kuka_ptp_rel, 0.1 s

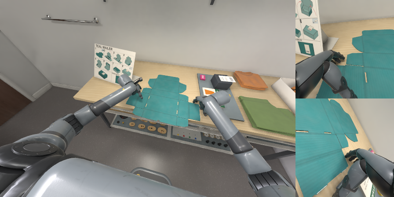R joints 22 35 -26 94 26 -68 4, 624 -254 820, 0 -24 -97, 91 41 -11, 96, tips 17 -18 119, 30 111 120, 6 112 122, -19 112 118. L joints 27 42 -34 94 35 -63 75, 648 207 837, 1 -45 -89, -88 -43 21, 96, tips 17 18 119, 30 -111 121, 6 -111 122, -19 -114 118. Torso joints 658. Base. Camera 125 19 1409, 64 16 -76, 24 -97 0

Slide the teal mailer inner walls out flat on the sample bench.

R: PTP_REL {A1 -2.33, A2 1.64, A3 0.52, A4 2.96, A5 1.42, A6 0.70, A7 -2.40}
L: PTP_REL {A1 -1.45, A2 0.10, A3 1.82, A4 1.61, A5 1.62, A6 -1.24, A7 2.25}
